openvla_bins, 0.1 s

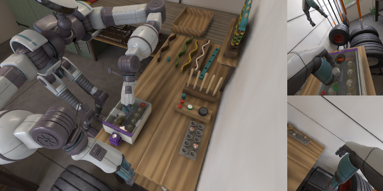R -106 243 573, 1 63 78, 90 34 -28, 119, tips 21 -14 152, 30 130 154, 6 130 155. L -85 77 911, 0 65 76, -7 -76 65, 10, tips 22 -37 153, 24 -79 154, 9 -55 78. Base. Camera 880, -2 -63 -78

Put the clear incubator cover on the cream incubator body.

128 128 128 128 128 128 255 128 128 128 128 128 128 128 128 128 128 129 129 128 128 127 0 128 128 128 128 128 128 128 128 128 128 128 128
